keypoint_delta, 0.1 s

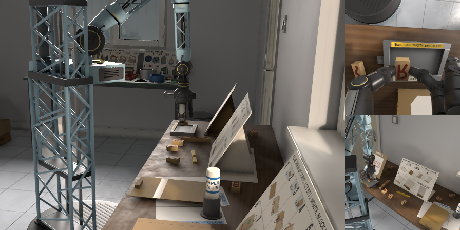R 66 509 2004, 2 100 7, 16 -7 98, 24, tips 0 -25 175, 30 103 173, 0 22 177, -30 103 173. Base. Camera 581, 1 23 97, 100 -2 0

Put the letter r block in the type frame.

R500509502501499512496502483t500513495i500506496m500481493r500506496 B500500500
